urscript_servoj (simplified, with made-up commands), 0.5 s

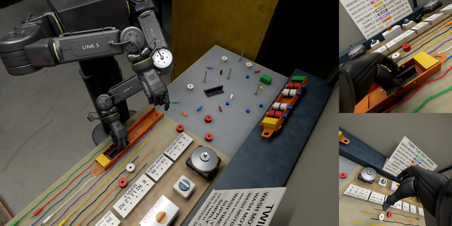R joints 111 20 -97 90 75 -76 74, 576 -2 1224, -1 4 -100, 100 1 -1, 46, tips 13 -3 104, 13 74 105, 5 36 62, -9 34 56, -18 33 50. L joints 65 -4 -107 88 18 -81 125, 452 -151 904, 15 -25 -96, -97 -20 -10, 21, tips 13 -23 104, 20 -53 105, 6 -60 107, -8 -34 55, -18 -33 50. Torso joints 826. Base. Camera 962 -238 1748, -50 35 -79, 57 82 1
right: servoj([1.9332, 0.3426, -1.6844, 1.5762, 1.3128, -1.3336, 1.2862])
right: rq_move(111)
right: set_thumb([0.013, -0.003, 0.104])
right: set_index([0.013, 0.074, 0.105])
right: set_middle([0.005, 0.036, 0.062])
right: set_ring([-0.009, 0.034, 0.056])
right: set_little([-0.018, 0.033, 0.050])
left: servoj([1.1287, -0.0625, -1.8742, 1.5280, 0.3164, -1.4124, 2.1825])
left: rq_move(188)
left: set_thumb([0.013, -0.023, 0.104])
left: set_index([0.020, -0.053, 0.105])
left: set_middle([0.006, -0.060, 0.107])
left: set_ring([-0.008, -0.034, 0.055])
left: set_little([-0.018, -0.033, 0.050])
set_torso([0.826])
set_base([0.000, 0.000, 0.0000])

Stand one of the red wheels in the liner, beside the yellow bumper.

right: servoj([1.6896, 0.7394, -1.7168, 1.7280, 1.2546, -0.9143, 1.1327])
right: rq_move(158)
right: set_thumb([0.013, 0.011, 0.105])
right: set_index([0.013, 0.060, 0.104])
right: set_middle([0.005, 0.036, 0.061])
right: set_ring([-0.009, 0.034, 0.055])
right: set_little([-0.018, 0.033, 0.049])
left: servoj([1.3848, 0.1230, -1.9361, 1.7294, 0.4895, -1.3335, 2.2169])
left: rq_move(206)
left: set_thumb([0.013, -0.025, 0.104])
left: set_index([0.020, -0.052, 0.105])
left: set_middle([0.005, -0.053, 0.105])
left: set_little([-0.018, -0.033, 0.049])
set_base([0.000, 0.000, -0.0001])
